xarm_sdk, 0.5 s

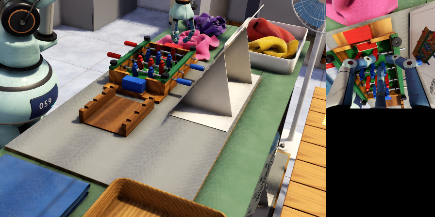R 349 461 137, 0 0 -100, 73 -69 0, 26, tips 0 -22 146, 18 11 146, -17 10 146. Base. Camera 885 -962 726, -32 79 -52, 91 41 6
arm.set_servo_cartesian([349.2, 460.9, 137.1, -179.9, -0.3, 46.5])
arm.set_gripper_position(154)
arm.move_thumb(0.0, -21.7, 146.3)
arm.move_index(18.0, 10.8, 145.7)
arm.move_middle(-17.2, 10.0, 145.8)
base.move(0.0, 0.0, 0.0)

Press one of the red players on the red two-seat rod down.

arm.set_servo_cartesian([331.3, 450.8, 100.8, -179.9, -0.1, 60.2])
arm.set_gripper_position(153)
arm.move_thumb(0.0, -20.7, 146.9)
arm.move_index(17.9, 10.1, 146.8)
arm.move_middle(-18.5, 10.8, 147.0)
base.move(0.0, 0.1, 0.0)
